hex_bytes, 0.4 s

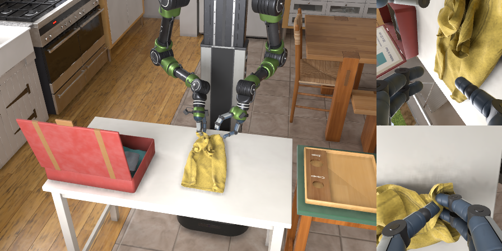R 51 1182 1688, 11 99 -3, 27 0 96, 0, tips 0 -7 146, 12 3 147, -12 4 147. L 145 1100 1577, -71 55 -44, 63 77 -6, 43, tips 0 31 146, 12 -29 147, -12 -30 146. Base. Camera 1232, -1 56 83, 100 1 0

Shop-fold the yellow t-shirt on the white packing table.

800800800800800800FFF8008008008008008008008008008F77EB8017CA9E0AE9A80800800800800800800800800800800800800
